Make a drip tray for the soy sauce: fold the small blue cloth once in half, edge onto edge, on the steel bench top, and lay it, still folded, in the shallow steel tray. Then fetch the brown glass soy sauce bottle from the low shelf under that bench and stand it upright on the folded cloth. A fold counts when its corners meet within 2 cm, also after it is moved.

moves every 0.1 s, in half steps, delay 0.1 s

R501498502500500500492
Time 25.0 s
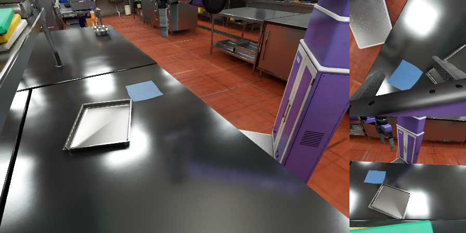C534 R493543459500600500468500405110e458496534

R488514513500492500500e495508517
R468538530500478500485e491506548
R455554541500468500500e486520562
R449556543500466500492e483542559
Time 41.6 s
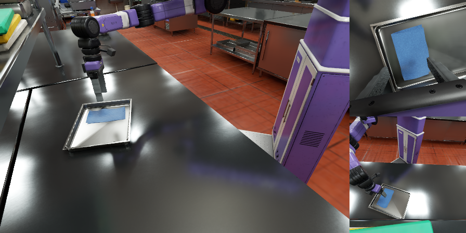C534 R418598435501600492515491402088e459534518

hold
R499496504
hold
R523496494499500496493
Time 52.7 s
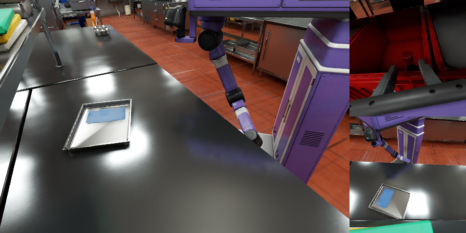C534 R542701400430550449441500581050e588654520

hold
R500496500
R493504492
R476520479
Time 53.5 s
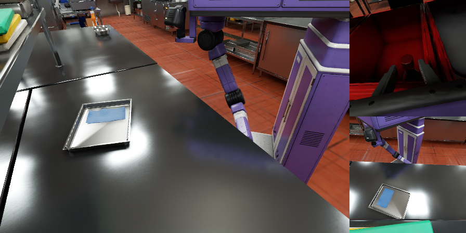C534 R534708394430550449441500581050e585651512

R472520480
R470522481
R476518485
R488508491
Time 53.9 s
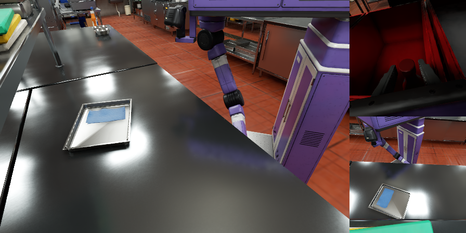C534 R528712389430550449441501581050e581649504

hold
R501498502
R501498502501500502460
R501498502501500502460
R501498502501500502460
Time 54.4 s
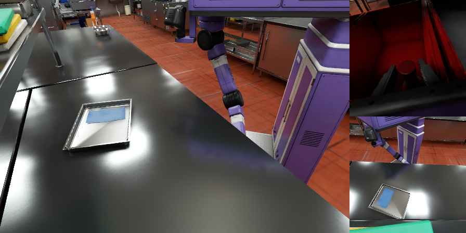C534 R527713388430550449441500581047e580649502

R501498502501500502463
hold
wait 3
R501480502499500503500
R501460502496500506500
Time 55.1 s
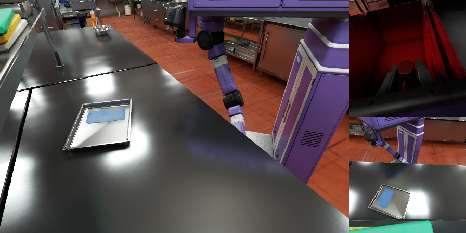C534 R527713388430550449441500581037e580649502

R501422497489498517500
R504396499483500525500
R506384498478500529500
R504386499476500529500
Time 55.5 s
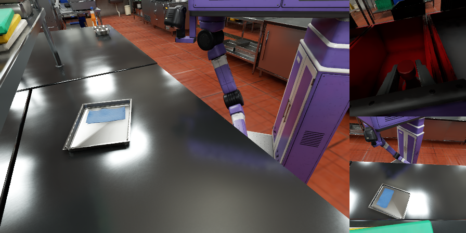C534 R527700388426539446441499581037e582651507

R504388501476500529500
R504386501477500531500
R505388502477500531500
R505390502476500529500e502500506
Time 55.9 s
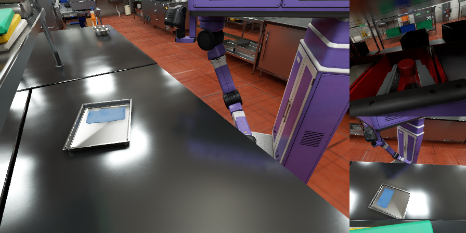C534 R528676388420512441441499581037e581653512

R505392502476500529500e507496502
R506396504478500529500
R504414505484500521500
R506434506489500512500
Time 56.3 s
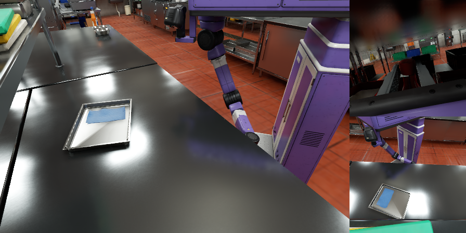C534 R529654388420485441441500581037e581653513

R522456514
R538472525497500503500
R558486537500500500500
R570494548504502494500
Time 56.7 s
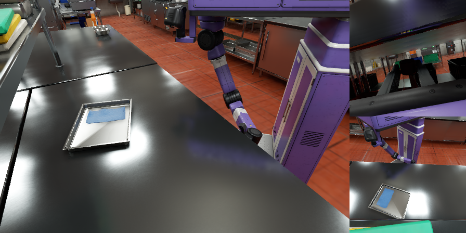C534 R534644391421479442441500580036e583654516

R578496553507502489500
R581496556509502484500
R586490557514500480500e539494544
R583480556517502477500
